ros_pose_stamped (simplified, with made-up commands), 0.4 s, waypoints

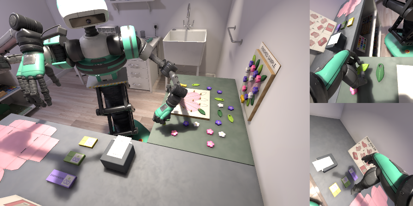R 487 -96 390, 0 0 -100, 100 0 0, 96, tips 15 -12 123, 21 106 124, 4 106 125, -13 107 122, -28 104 102. L 408 309 39, -1 7 -100, -14 99 7, 12, tips 17 -28 107, 18 -65 108, 6 -44 66, -10 -41 59, -21 -40 53. Base. Camera 961 198 667, -75 10 -65, 19 98 -7
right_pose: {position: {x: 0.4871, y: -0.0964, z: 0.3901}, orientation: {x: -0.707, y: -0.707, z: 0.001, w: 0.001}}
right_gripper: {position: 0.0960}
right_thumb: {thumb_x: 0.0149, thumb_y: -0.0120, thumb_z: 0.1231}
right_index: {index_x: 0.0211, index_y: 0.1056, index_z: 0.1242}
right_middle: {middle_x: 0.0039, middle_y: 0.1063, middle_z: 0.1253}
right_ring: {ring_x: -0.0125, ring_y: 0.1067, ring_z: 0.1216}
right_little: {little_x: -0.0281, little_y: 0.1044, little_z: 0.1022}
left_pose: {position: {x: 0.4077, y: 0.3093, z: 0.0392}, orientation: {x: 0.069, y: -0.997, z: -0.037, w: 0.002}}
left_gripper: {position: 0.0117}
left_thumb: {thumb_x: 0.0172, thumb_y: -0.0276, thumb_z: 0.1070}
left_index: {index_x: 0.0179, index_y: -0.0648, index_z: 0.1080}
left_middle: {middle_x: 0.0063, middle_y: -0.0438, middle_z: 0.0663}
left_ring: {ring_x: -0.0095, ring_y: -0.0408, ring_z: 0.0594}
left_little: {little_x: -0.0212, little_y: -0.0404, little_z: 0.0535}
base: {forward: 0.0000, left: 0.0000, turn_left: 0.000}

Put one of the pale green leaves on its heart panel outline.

right_pose: {position: {x: 0.4873, y: -0.0966, z: 0.3901}, orientation: {x: -0.707, y: -0.707, z: 0.001, w: 0.000}}
left_pose: {position: {x: 0.3791, y: 0.3344, z: 0.0634}, orientation: {x: 0.227, y: -0.973, z: -0.036, w: 0.014}}
left_gripper: {position: 0.0000}
left_thumb: {thumb_x: 0.0172, thumb_y: -0.0321, thumb_z: 0.1049}
left_index: {index_x: 0.0183, index_y: -0.0583, index_z: 0.1056}
left_middle: {middle_x: 0.0063, middle_y: -0.0448, middle_z: 0.0643}
left_ring: {ring_x: -0.0102, ring_y: -0.0424, ring_z: 0.0567}
left_little: {little_x: -0.0213, little_y: -0.0414, little_z: 0.0520}
base: {forward: 0.0000, left: -0.0001, turn_left: -0.001}
